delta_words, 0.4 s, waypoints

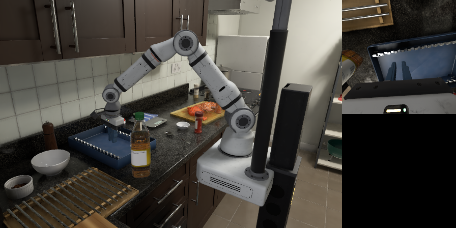R -263 481 1005, -7 99 8, -77 -10 62, 15. Base. Camera 1498, 1 33 94, 100 -2 0

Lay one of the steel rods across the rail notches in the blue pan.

R left 5 up 9 near 72 tipnear 3 cw 32 B500500500
